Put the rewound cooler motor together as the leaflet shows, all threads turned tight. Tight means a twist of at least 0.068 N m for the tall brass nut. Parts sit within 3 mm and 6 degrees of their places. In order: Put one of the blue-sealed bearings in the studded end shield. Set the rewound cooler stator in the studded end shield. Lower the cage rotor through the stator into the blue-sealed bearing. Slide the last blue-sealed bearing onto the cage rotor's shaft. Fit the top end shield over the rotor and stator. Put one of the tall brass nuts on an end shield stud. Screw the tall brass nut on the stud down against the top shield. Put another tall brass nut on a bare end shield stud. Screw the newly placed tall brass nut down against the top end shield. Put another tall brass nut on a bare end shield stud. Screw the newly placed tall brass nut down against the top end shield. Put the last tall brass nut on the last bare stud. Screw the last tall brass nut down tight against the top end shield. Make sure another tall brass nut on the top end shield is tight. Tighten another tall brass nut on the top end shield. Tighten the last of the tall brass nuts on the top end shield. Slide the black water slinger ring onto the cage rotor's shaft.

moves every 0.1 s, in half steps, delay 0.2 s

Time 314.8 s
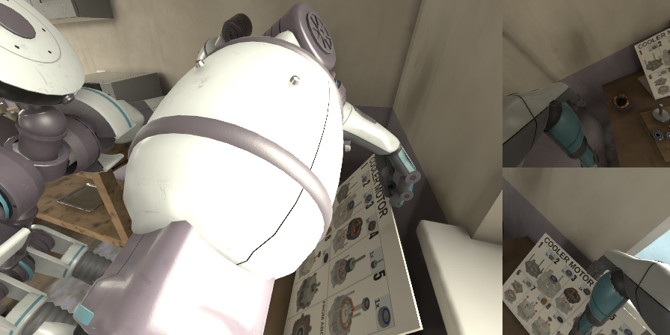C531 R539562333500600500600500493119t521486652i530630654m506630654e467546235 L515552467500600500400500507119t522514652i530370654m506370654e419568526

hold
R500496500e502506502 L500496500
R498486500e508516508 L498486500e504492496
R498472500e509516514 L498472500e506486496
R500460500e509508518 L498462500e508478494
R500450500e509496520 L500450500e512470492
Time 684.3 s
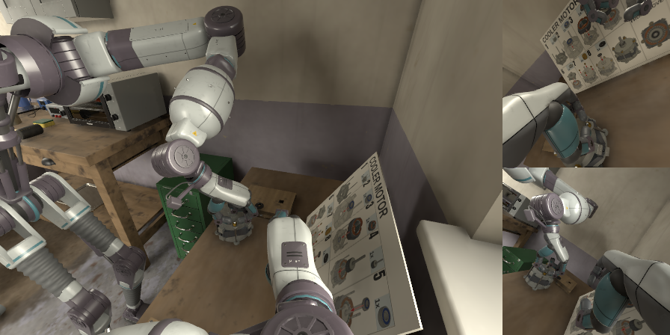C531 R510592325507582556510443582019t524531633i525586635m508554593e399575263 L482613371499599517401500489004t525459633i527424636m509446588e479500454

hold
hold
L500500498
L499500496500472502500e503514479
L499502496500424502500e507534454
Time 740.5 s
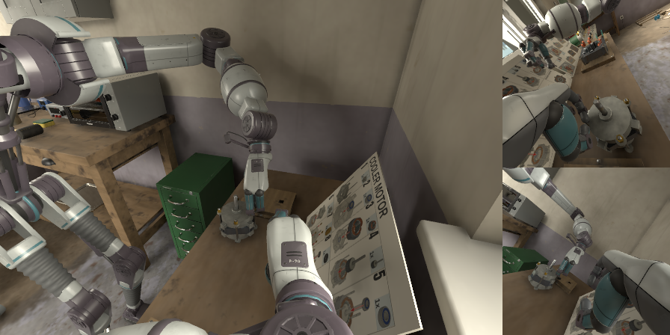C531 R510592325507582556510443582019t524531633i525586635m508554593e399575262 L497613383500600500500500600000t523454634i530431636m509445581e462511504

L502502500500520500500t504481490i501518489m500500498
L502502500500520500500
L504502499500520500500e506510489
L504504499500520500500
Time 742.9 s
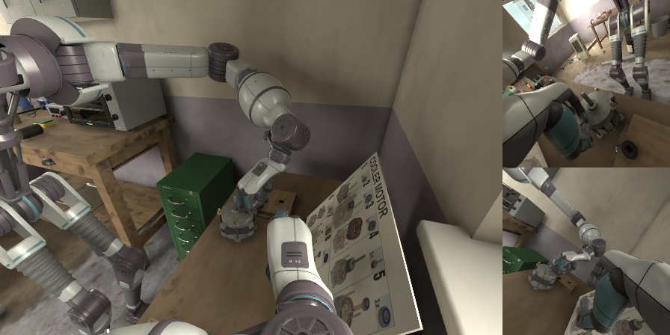C531 R510592325507582556510443582019t524531633i525586635m508554593e399575263 L497613382500600500581500559000t527454634i528430637m509445579e471523487

L500500500
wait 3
Lt500485491i503516490
Lt500493496i501507496
Lt501500500i501500500
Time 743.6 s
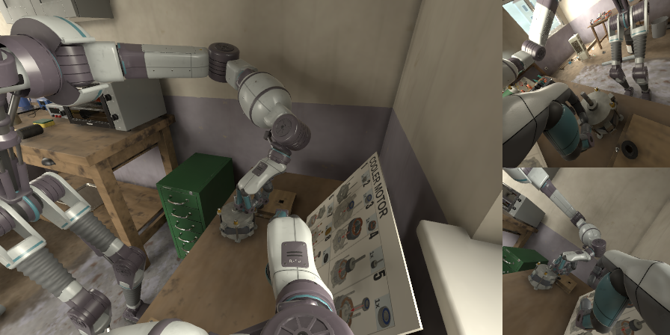C531 R510592325507582556510443582019t524531633i525586635m508554593e399575263 L497613382500600500581500559000t527454634i528430637m509445579e471523486

Lt501501500i501499500
hold
Lt500502500i500498500
Lt500503500i500497500
Lt499505500i499494500m500501503
Lt498503499i499496499m500500507
Lm500502509
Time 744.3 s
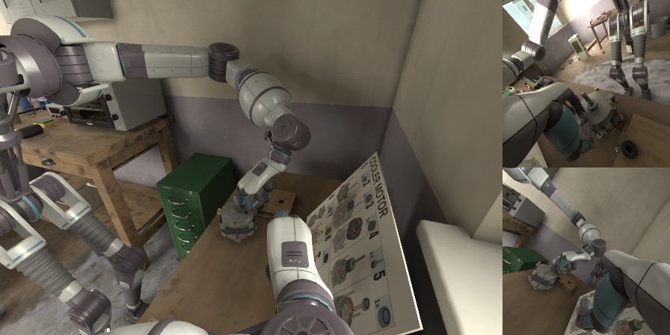C531 R510592325507582556510443582019t524531633i525586635m508554593e399575263 L497613382500600500581500559000t527457634i528427637m509445579e471523486

Lt498500499m499501509
Lm499500506
Lt499500500m500499504
Li500501500
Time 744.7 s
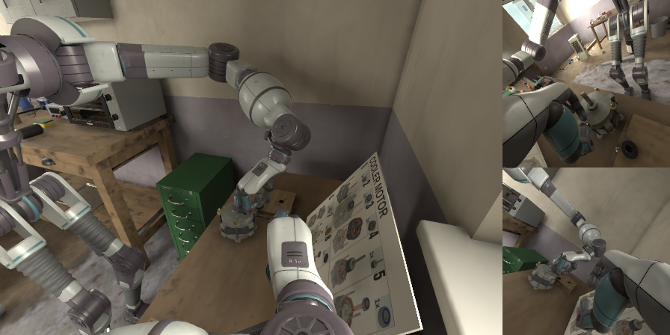C531 R510592325507582556510443582019t524531633i525586635m508554593e399575263 L497613382500600500581500559003t525459633i527424636m509447590e471523486

hold
Lm500500501
L500502500500494500500
L500504502500486500500
L501506504502454500500e482494541
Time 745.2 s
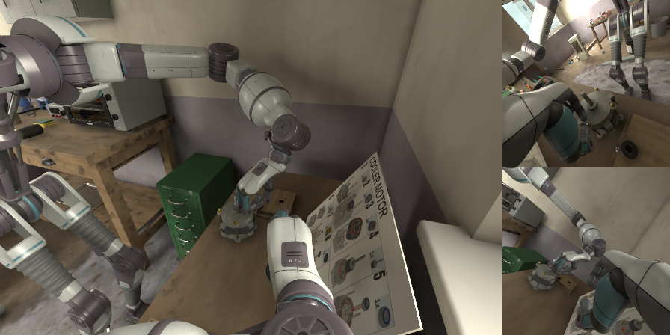C531 R510592325507582556510443582019t524531633i525586635m508554593e399575263 L497613382500600500581500559003t524459633i527425636m509446593e471523486

L503504504502416498500
L501500506500404498500e463472578
L499498506496416499500
L499498504496430499500e476464544
